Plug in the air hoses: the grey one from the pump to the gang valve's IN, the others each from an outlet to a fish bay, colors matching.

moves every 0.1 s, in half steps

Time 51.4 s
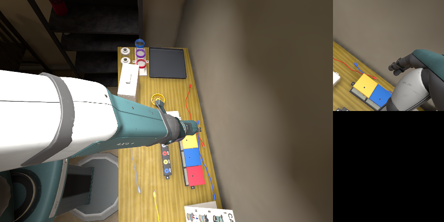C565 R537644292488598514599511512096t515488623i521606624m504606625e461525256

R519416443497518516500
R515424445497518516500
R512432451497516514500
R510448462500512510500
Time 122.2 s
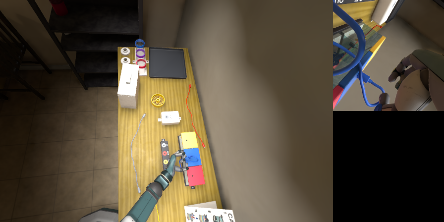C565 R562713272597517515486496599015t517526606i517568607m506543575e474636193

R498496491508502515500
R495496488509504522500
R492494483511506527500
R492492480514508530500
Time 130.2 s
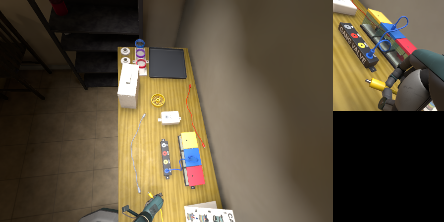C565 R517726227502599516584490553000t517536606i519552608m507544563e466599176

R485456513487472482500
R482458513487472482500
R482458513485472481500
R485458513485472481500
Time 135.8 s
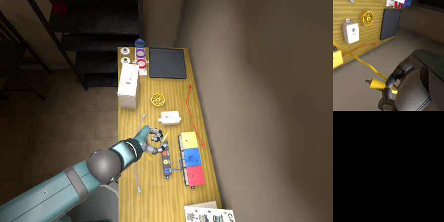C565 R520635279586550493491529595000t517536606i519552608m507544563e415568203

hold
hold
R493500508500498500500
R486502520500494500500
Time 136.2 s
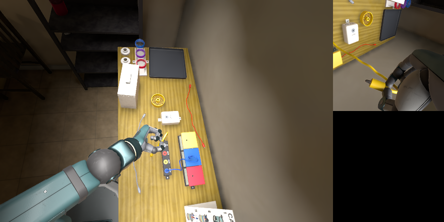C565 R519635280586550494490529595000t517536606i519552608m507544563e415568203

R474506538500490500500
R462510554500486500500
R452514567500484500500
R448518574500482500500
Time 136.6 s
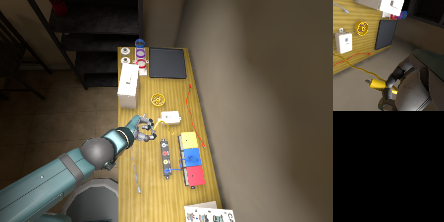C565 R511637292586550503480529594000t517536606i519552608m507544563e416568205

R450526571501482498500t502510495m500501500
R458536561503486499500
R467550546503490499500t502512494i502489493
R476560530504492498500t502509496i502491495m500500499
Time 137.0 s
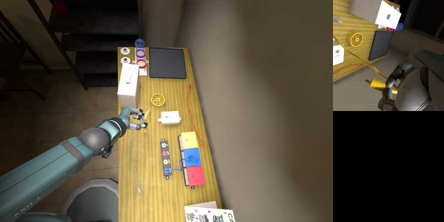C565 R504646304586549512472528592000t517537606i519552608m507545563e419569210

R487566515
R494568503504498498500
R498570487504502498500
R503566470503504499500
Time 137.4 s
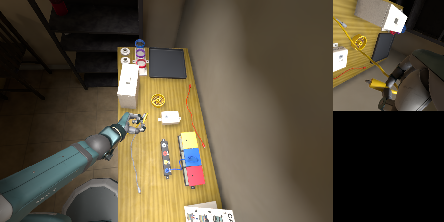C565 R503661303587547513472526592000t517536606i519552609m507545562e423571216

R506556448501508498500t502510495i502490494m500500501
R509546432500510500500t502509495i502491494
R510542425500512500500t502510495i502490494
R516544424502514501500t502509495i502491494
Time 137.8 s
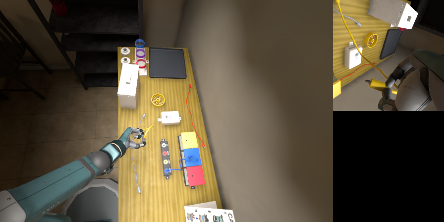C565 R505671288588547506479526594000t517536606i519552608m507545563e425571216

R522552430502518504500
R529560438502520508500
R540572454505522512500
R549580471507524516500
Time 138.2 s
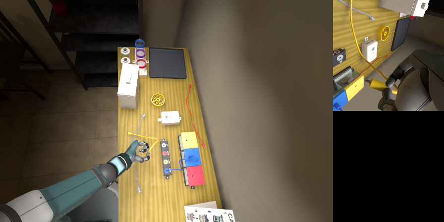C565 R511685277585553495492521597000t517536606i519552608m507545563e433574219

R555586485510524519500t502510495i502490494
R554588494510524519500t502512494i502489493
R553588496511524520500t503514493i503487492
R553586496511524518500t503515491i503486490
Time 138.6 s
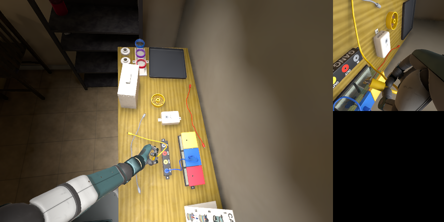C565 R523705275574566485508514599000t517537606i519552608m507545563e449584228

R548576497509520517500t503517490i503484488
R538566499508518514500t503519489i504483487
R526546499507514508500
R516528500504508505500
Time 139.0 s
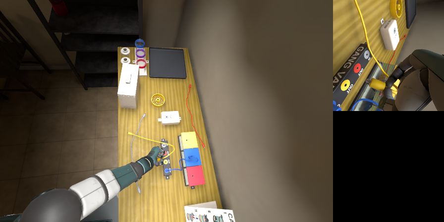C565 R530718274566573481518510598000t516537606i519552608m507545563e460595233

R507512500t503517490i503484489
Rt503513493i503488492m500500499
R499500502500500500500t502509495i502491494
hold
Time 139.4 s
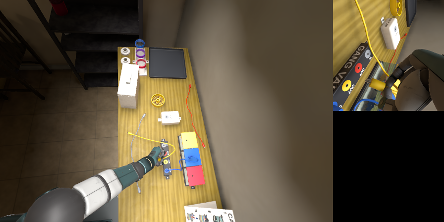C565 R531719274565573481519509598000t516537607i519552608m507545562e461596234

R500500500
R503500499502500497500
R505502499502498492500
R512508500504498484500
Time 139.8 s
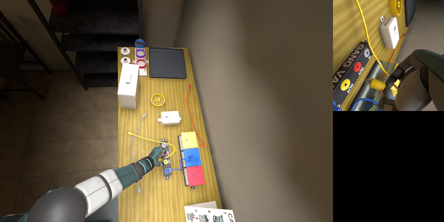C565 R532719274568571482518507598000t516536606i519552608m507545562e462597234

R517510498508496474500
R520514498509496468500
R523516497511496465500t502510495i502490494m500500501
R524518498510496462500
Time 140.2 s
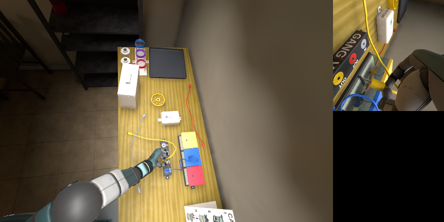C565 R537722274583554488516496599000t517536607i519552609m507545562e468605236

R523520497509498464500t502512494i502489493
R518526497508498470500t503514492i503487491
R511532497507500476500t502513493i502488492
R504534498504500484500t502511494i502489493m500500499
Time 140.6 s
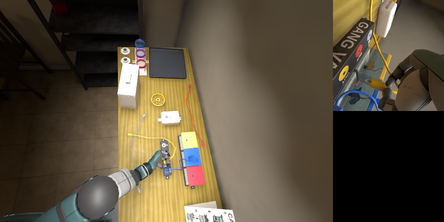C565 R540727273593537492514488598000t516537606i519552608m507545563e475619240

R498528499502500492500t502509495i502491494
R498516499502500497500
hold
hold
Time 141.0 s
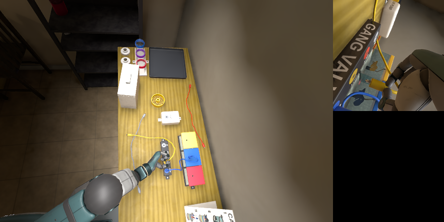C565 R540730273593535492513486598000t517536606i519552608m507545562e477625241

hold
R497508501499500497500
R496516500501500494500
R497520498502500492500
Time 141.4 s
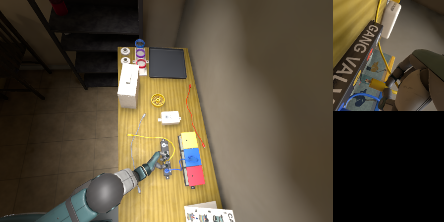C565 R540732273594532493513485598000t517536606i519552608m507545562e477627241

R497520498502500492500
R498516499
R499512502
R500512500
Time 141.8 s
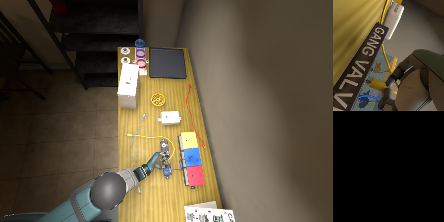C565 R540735273595529493512484598000t516536606i519552608m507545562e478632242

R500510500
R500510500500500500500t502510495i502490494m500500501
R498510499t503512494i503489493
Rt503514492i503487491
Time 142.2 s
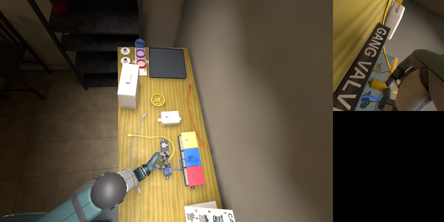C565 R540736273595529493512484598000t516537606i519552609m507545563e479634242

R498508499t503516491i503485490
Rt504517490i504484488
Rt504519489i504483487
hold
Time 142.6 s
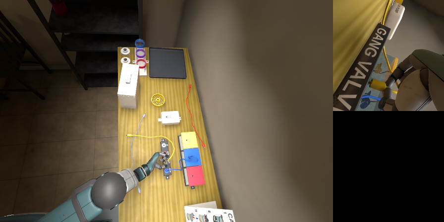C565 R540736273595529493512484598000t516537606i519552608m507545563e479634242

R497508498498500503500
R495510497497500505500
R493514496496500507500
R493516496496500507500
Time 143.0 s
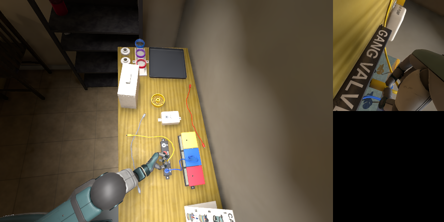C565 R539737273594532492512486598000t516537607i519552608m507545563e478633242

R497516498
R497518498
hold
R497518498498500503500
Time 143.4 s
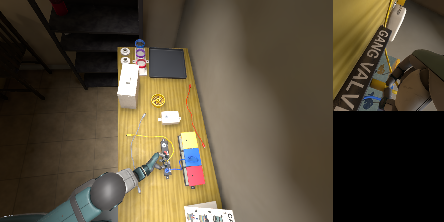C565 R539737273594532492513486598000t516537607i519552608m507545563e478633242

hold
hold
R497516498
R497512498
R497506498
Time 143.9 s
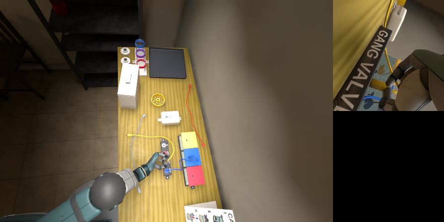C565 R539737273594533492513487598000t516537607i519552609m507545563e478632242

R497500498
R498498499
R498494499
hold
